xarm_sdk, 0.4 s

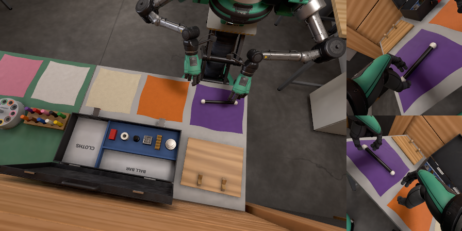R 417 -171 904, 1 1 -100, 95 32 1, 37, tips 15 21 124, 24 72 125, 6 73 125, -10 40 66, -21 39 60. L 453 44 857, 3 0 -100, -98 18 -3, 35, tips 15 -22 125, 24 -72 125, 6 -72 125, -10 -40 66, -21 -39 60. Base. Camera 926 -201 1687, -34 -5 -94, -17 98 1
right.set_servo_cartesian([416.7, -171.3, 903.7, 179.3, -0.2, 108.5])
right.set_gripper_position(326)
right.move_thumb(15.1, 20.9, 123.9)
right.move_index(24.0, 72.4, 124.9)
right.move_middle(6.0, 73.2, 124.8)
right.move_ring(-9.8, 40.2, 66.2)
right.move_little(-20.9, 39.5, 59.6)
left.set_servo_cartesian([453.1, 43.6, 856.8, -178.5, 0.3, -100.1])
left.set_gripper_position(308)
left.move_thumb(14.9, -22.0, 124.6)
left.move_index(23.6, -71.8, 125.3)
left.move_middle(6.0, -71.7, 125.3)
left.move_ring(-9.8, -39.8, 66.1)
left.move_little(-21.1, -38.8, 60.0)
base.move(0.0, 0.0, 0.0)

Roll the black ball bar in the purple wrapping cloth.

right.set_servo_cartesian([415.3, -126.5, 866.1, 178.9, -0.1, 107.7])
right.set_gripper_position(338)
right.move_thumb(15.2, 20.1, 124.0)
right.move_index(24.2, 72.9, 124.9)
right.move_middle(6.0, 73.7, 124.9)
right.move_ring(-9.9, 40.2, 65.5)
right.move_little(-21.1, 39.5, 59.1)
left.set_servo_cartesian([434.8, 71.1, 855.8, -178.4, 0.3, -106.6])
left.set_gripper_position(336)
left.move_thumb(15.0, -21.2, 124.7)
left.move_index(23.6, -73.0, 125.3)
left.move_middle(6.0, -72.9, 125.3)
left.move_ring(-9.9, -39.9, 66.3)
left.move_little(-21.2, -39.2, 59.6)
base.move(-0.1, 0.2, 0.0)
